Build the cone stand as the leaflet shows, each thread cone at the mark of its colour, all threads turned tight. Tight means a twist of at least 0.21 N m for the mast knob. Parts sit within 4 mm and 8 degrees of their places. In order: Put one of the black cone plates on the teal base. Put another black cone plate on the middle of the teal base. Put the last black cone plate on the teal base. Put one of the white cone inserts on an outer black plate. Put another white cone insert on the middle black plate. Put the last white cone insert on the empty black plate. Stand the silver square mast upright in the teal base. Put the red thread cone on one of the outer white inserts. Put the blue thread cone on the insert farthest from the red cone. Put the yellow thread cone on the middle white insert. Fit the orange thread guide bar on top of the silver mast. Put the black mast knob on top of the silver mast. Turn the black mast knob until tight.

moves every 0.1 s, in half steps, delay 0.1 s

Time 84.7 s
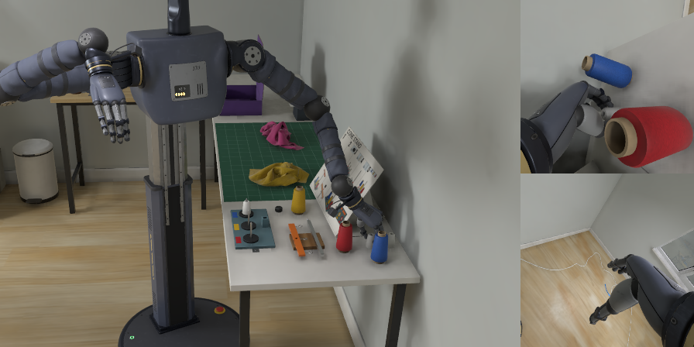C526 R414643599500600500547500412096t515488623i521606624m504606625r487607622l472604602e331630636 L603778698520594527420500560020t515471624i524436625m506436625r490460563l479461557e556681760

Lr500500497l500500498
Lm500511496r500500497l500500498
L500498500
L500484500
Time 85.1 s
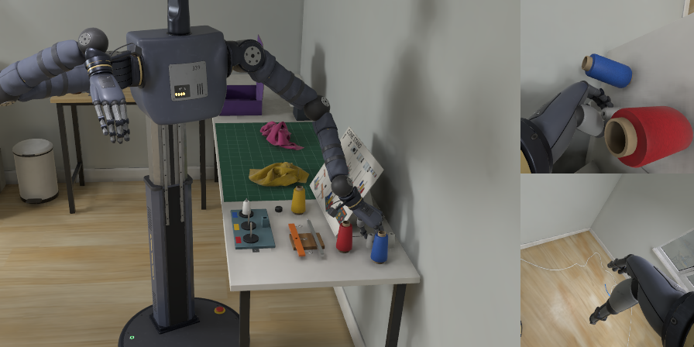C526 R414643599500600500547500412096t515488623i521606624m504606625r487607622l472604602e331630636 L603778698520594527420500560020t515471624i523436625m506436625r490460559l479461554e556681760

L502466500r499499498l500499499
L500442500
L498422501
L486410507500502498500t501476492r500498499l500499499e528436534
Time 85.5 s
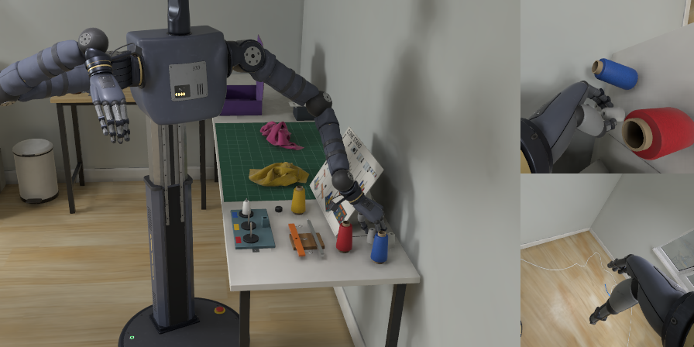C526 R414643599500600500547500412096t515488623i521606624m504606625r487607622l472604602e331630636 L603770698520594527420500560020t515471624i523436625m506436625r490459557l479459552e558677763

L468408512503506497500e525430538
L443426522505510497500e517436537
L420448531505514497500
L406468538505516495500
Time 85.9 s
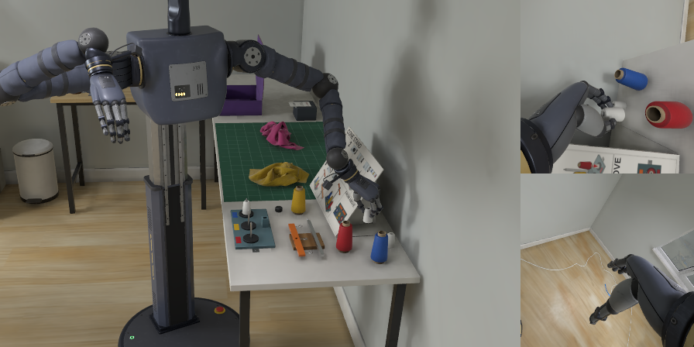C526 R414643599500600500547500412096t515488623i521606624m504606625r487607622l472604602e331630636 L596752701524593527423501563020t515471624i523436625m506436625r490458556l478459551e563662772

L399482538506516493500
L398494536505516495500
L399498532505516495500
L396504527503514495500
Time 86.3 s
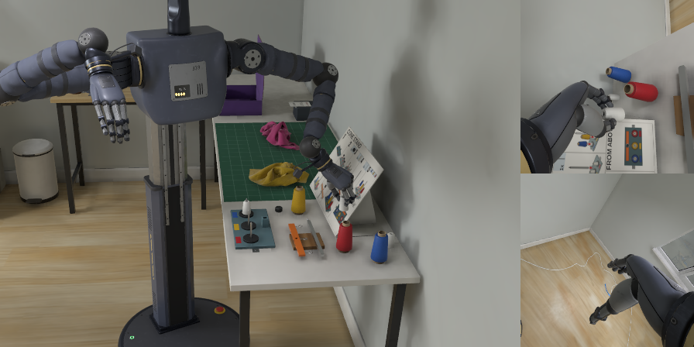C526 R414643599500600500547500412096t515488623i521606624m504606625r487607622l472604602e331630636 L575746709531591527431502573020t515471624i523436625m506436625r490458556l478458551e563656777

L395508523501512496500
L394512520501512496500
L394514518501512496500
L395516516500512498500e467560502
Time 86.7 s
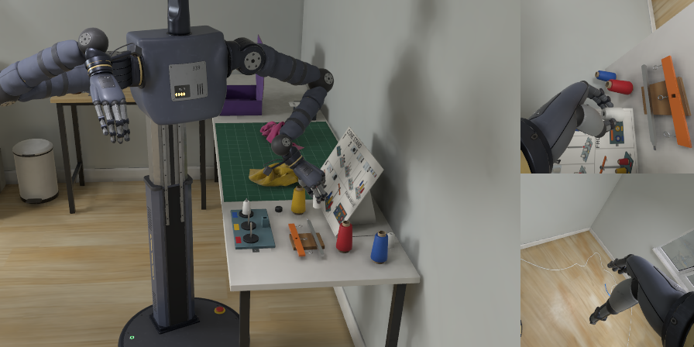C526 R414643599500600500547500412096t515488623i521606624m504606625r487607622l472604602e331630636 L552748714537589525439503579020t515471624i523436625m506436625r490458556l478458551e559664780

L397516517500510500500
L396514519500510502500
L395510523499512506500
L397506525498512508500
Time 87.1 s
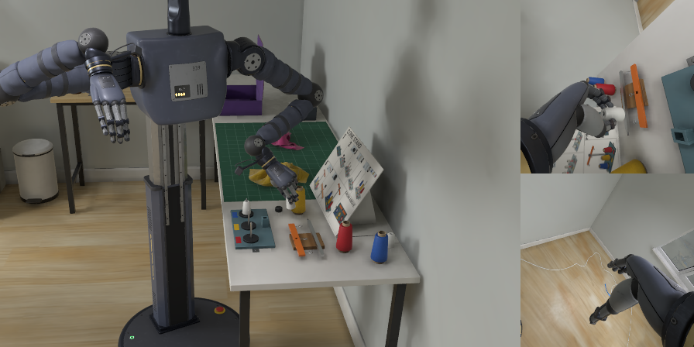C526 R414643599500600500547500412096t515488623i521606624m504606625r487607622l472604602e331630636 L528751718540589521446504584020t515471624i523436625m506436625r490458556l478458551e550677781

L398506526498510510500
L405508525499510512500
L414510523499510512500e466526506
L436514517499508510500
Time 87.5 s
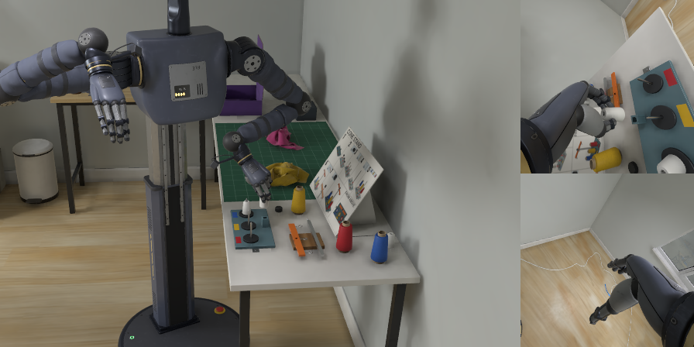C526 R414643599500600500547500412096t515488623i521606624m504606625r487607622l472604602e331630636 L506752723535592517453502588020t515471624i523436625m506436625r490458556l478458551e540686784

L460516510499506506500
L482512506
L495504503501500502500
hold
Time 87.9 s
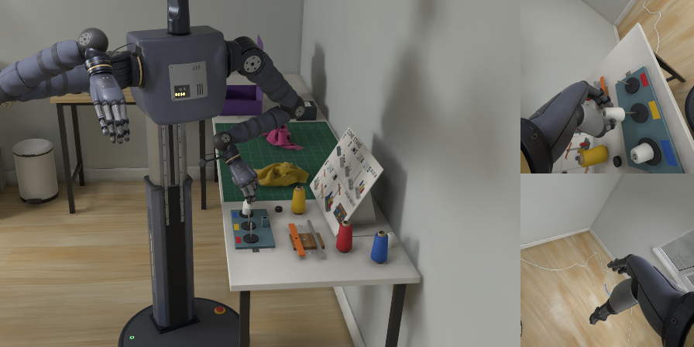C526 R414643599500600500547500412096t515488623i521606624m504606625r487607622l472604602e331630636 L496755726532594514457501590020t515471624i523436625m506436625r490458556l478458551e535689785

hold
L501502496497500503500
L501504494497500505500
L501510494
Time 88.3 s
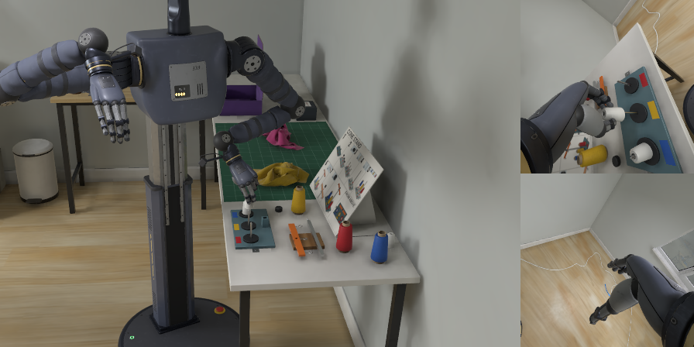C526 R414643599500600500547500412096t515488623i521606624m504606625r487607622l472604602e331630636 L495755725530594514457500590020t515471624i523436625m506436625r490458556l478458551e536688785

L501516496500500502500
L500522498
L500526500
L500536500
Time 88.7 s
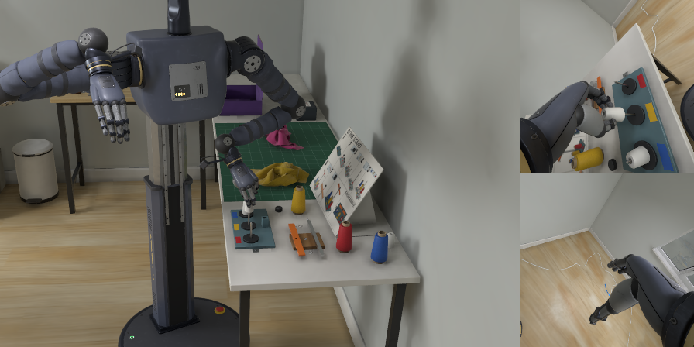C526 R414643599500600500547500412096t515488623i521606624m504606625r487607622l472604602e331630636 L496759725528595513457500590020t515471624i523436625m506436625r490458556l478458551e536689784

L500544500
L500546500
L500542500
L502532500
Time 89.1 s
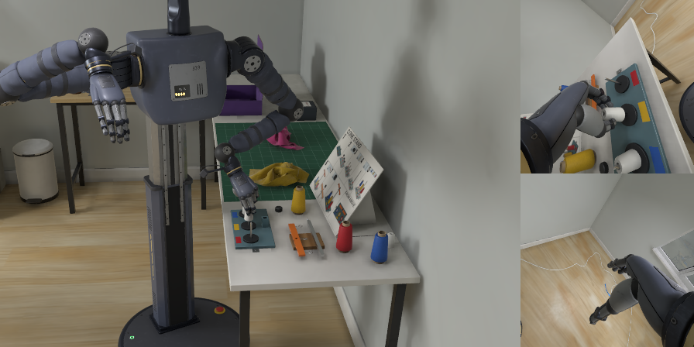C526 R414643599500600500547500412096t515488623i521606624m504606625r487607622l472604602e331630636 L495768725528595513457500590020t515471624i523436625m506436625r490458556l478458551e534691783

L500520500e500506492
L500510500
hold
hold
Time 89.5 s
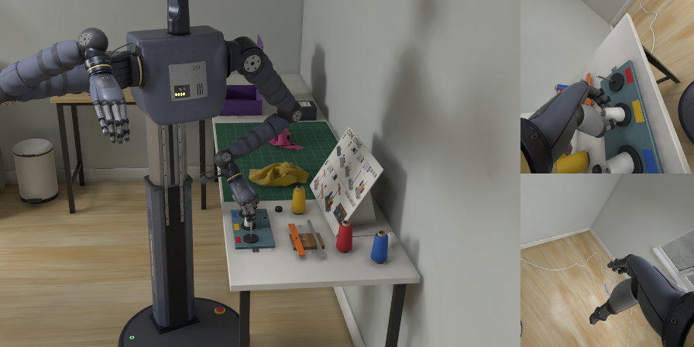C526 R414643599500600500547500412096t515488623i521606624m504606625r487607622l472604602e331630636 L495773724528595513457500590020t514471624i523436625m506436625r490458556l478458551e533693782

L502502500
Lt501488497i500506499m500506498
L502500500t501500500i500500501m500501500
L502498500t500501500i500498500m500498500
Lt500502500i499497500m500497500
L500490500t500503500i500496500m500496500
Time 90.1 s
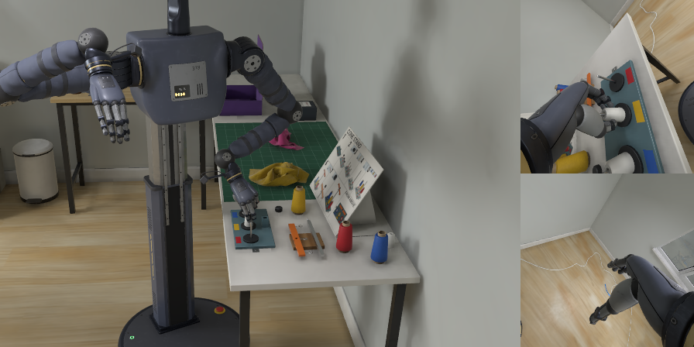C526 R414643599500600500547500412096t515488623i521606624m504606625r487607622l472604602e331630636 L496773724528595513457500590024t515474624i524435625m506434625r490458556l478458551e533693782

L500474500t500506500i500493500m500493500r500501502l500501501
L500454502r500503503l500501504
L500432500r500501506l500501503
L517426492493490496500r500501504l501501505
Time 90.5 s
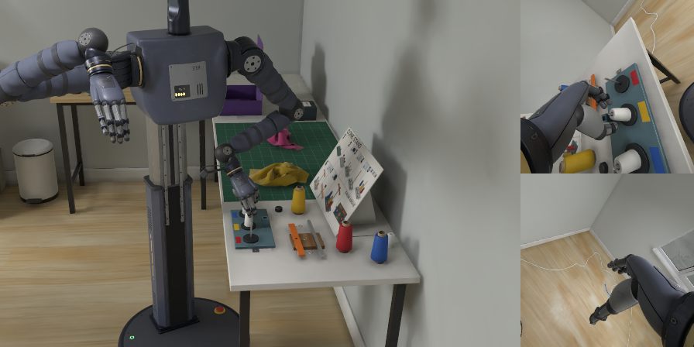C526 R414643599500600500547500412096t515488623i521606624m504606625r487607622l472604602e331630636 L496765725528595513457500590037t515479624i523428625m506428625r490460559l478460554e534691783

L544438482482474491500i500499500l501501504
L562460475474464487500r500500502l501501504e508494500
L572480469471458484500r500500502l500500502
L579492465470456486500r500500502
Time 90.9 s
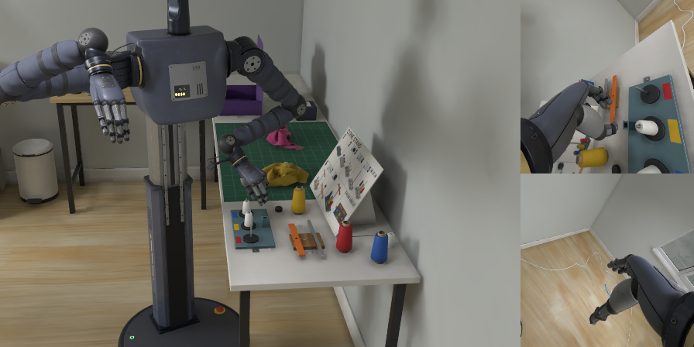C526 R414643599500600500547500412096t515488623i521606624m504606625r487607622l472604602e331630636 L508753719534594504437519575038t515480624i523427625m506427625r490460563l479461559e537688785

L584498464474454489500r500500502l500500501
L590498461477452494500r500500502
L595498458477454500500e512506478
L598496457480456505500e519500476
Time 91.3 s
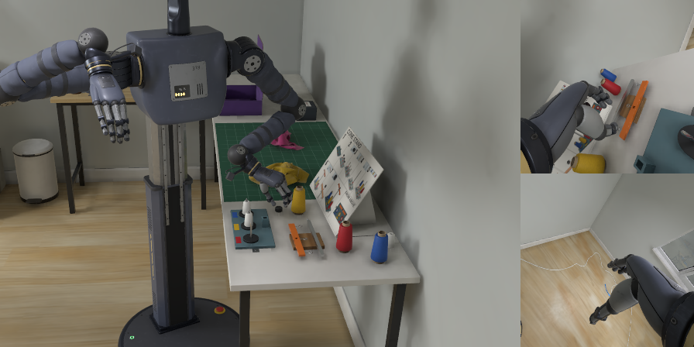C526 R414643599500600500547500412096t515488623i521606624m504606625r487607622l472604602e331630636 L526752711537593500418533547038t515480624i523427625m506427625r490460565l479461560e536690783

L600496455485456511500e519498476
L602496456488458515500e521498474
L602496456489462518500e523496473
L602496458489462520500e522496471
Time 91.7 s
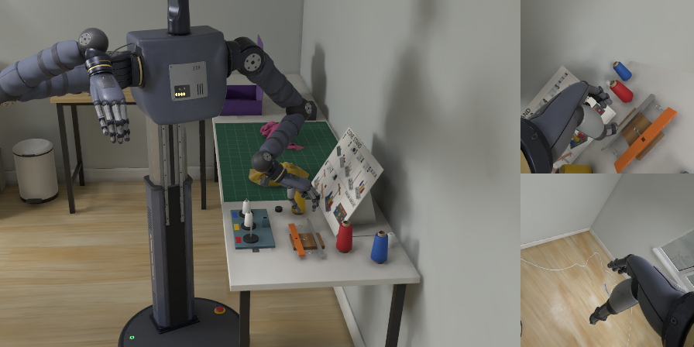C526 R414643599500600500547500412096t515488623i521606624m504606625r487607622l472604602e331630636 L548752702528596500405528514038t515480624i523427625m506427625r490460566l479461560e541689777

L602496458488462522500
L603498462488462522500
L603500469489460520500
L605502475488458515500
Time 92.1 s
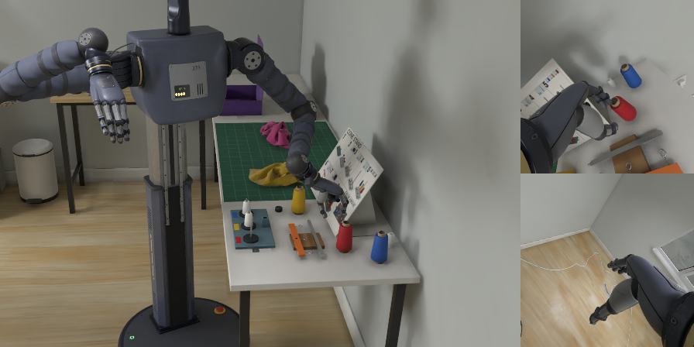C526 R414643599500600500547500412096t515488623i521606624m504606625r487607622l472604602e331630636 L570752693512599497402512484038t515480624i523427625m506427625r490460566l479461560e545689770

L605506484485454511500
L604510498484452504500e507508458
L602516512485450496500e506506460
L597520525486450490500e501508465
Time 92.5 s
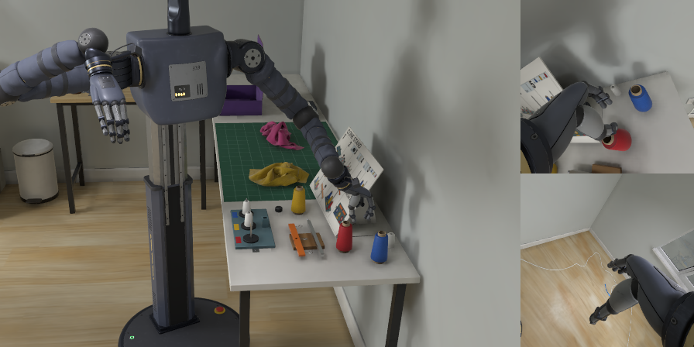C526 R414643599500600500547500412096t515488623i521606624m504606625r487607622l472604602e331630636 L594754690508599489414501449038t515480624i523427625m506427625r490460566l479461560e546691761

L588524537487450484500e496510468
L580530543488450482500e494510467
L571538539488452482500e494510459
L554540530489460485500
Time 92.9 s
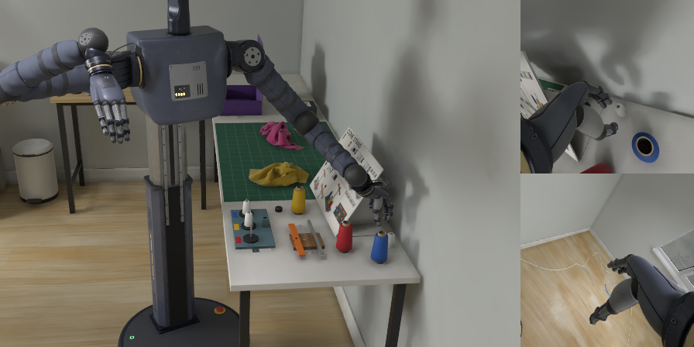C526 R414643599500600500547500412096t515488623i521606624m504606625r487607622l472604602e331630636 L613760698523596485439502420038t515480624i523427625m506427625r490460566l479461560e546693753

L532538519492472492500
L514528510497484495500
hold
hold
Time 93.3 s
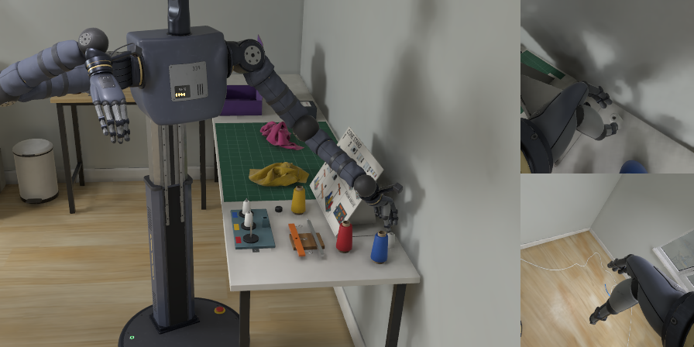C526 R414643599500600500547500412096t515488623i521606624m504606625r487607622l472604602e331630636 L620767701531594485455501411038t515480624i523427625m506427625r490460566l479461560e545695744

hold
L500500500
L500506498
L501518496
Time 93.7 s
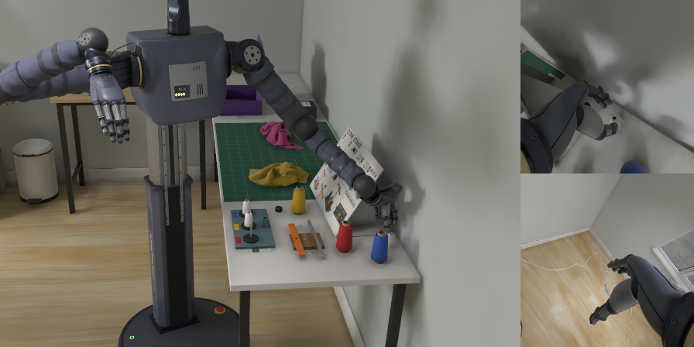C526 R414643599500600500547500412096t515488623i521606624m504606625r487607622l472604602e331630636 L620767701531594485455501411038t515480624i523427625m506427625r490460566l479461560e545695744

L501530496
L501540496498500500500
L501542496
L500534500500500500500
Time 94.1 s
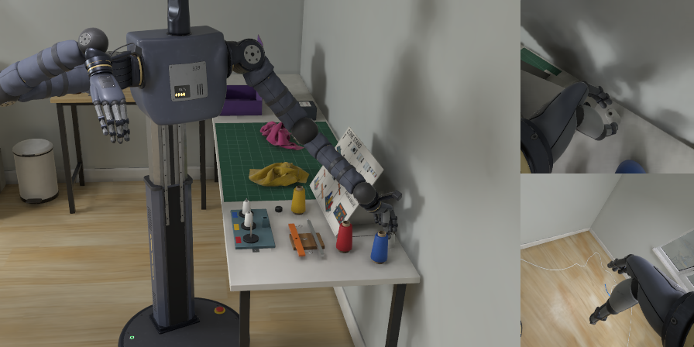C526 R414643599500600500547500412096t515488623i521606624m504606625r487607622l472604602e331630636 L620774700531594485455500411038t515480624i523427625m506427625r490460566l479461560e544696739

L500520500
hold
hold
hold
Lt500495500i500505500m500505500
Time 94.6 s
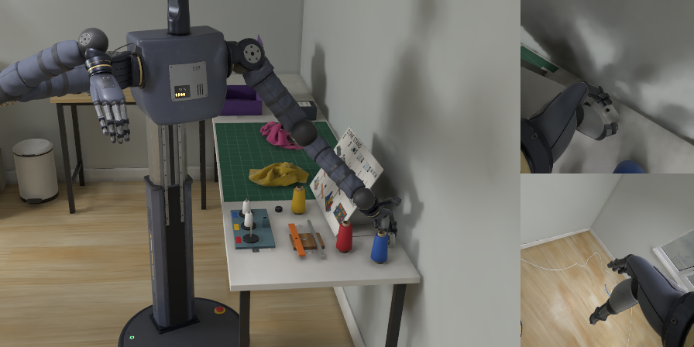C526 R414643599500600500547500412096t515488623i521606624m504606625r487607622l472604602e331630636 L620778700531594485455500411038t515480624i523427625m506427625r490460566l479461560e543696735

hold
Lt500495500i500505500m500505500
Lt500496500i500505500m500505500
Lt500496500i500505500m500505500
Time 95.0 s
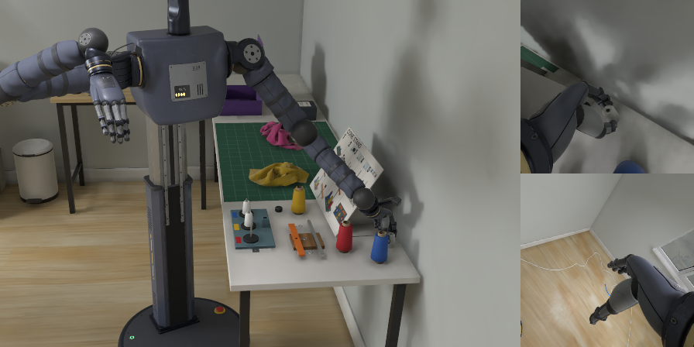C526 R414643599500600500547500412096t515488623i521606624m504606625r487607622l472604602e331630636 L621778700531594485455500411027t515475624i523432625m506432625r490460566l479461560e543696735

Lt500496500i500505500m500505500
Lt500499500i500501500m500501500
Lt501490497i500504498m500504498r500500499l500500499
L500502500t502480494i499509497m499508496r500500497l501500497
Lt503474491i498512496m499512495
